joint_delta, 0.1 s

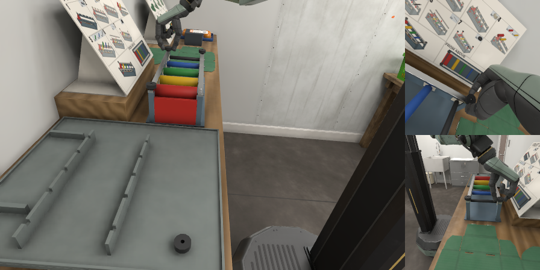R joints 54 49 40 29 -66 -54, 606 -536 991, 0 0 -100, 99 -11 0, 13, tips 16 33 149, 23 76 150, 8 54 83, -13 49 75. Torso joints 781. Base. Camera 485 516 1268, -4 -83 -55, -100 0 8

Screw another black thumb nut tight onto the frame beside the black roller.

R500498506498497503487t504500500i498501500m500500499r500500500 B500500500
